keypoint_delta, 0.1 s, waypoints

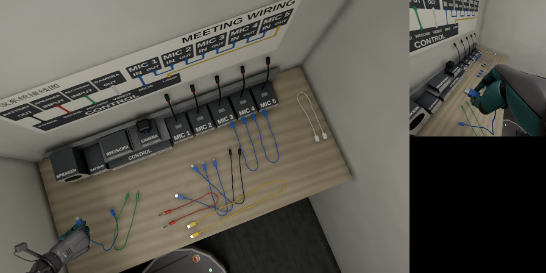R -412 989 -113, -20 91 37, 91 3 42, 0, tips 15 37 121, 16 62 122, 7 32 76, -8 29 71, -16 29 62. Base. Camera 1404, 0 98 18, 100 0 0

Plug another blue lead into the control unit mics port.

R515436507501498505502499504t505530485i505471488m500500500r500500498l501500502 B499501500
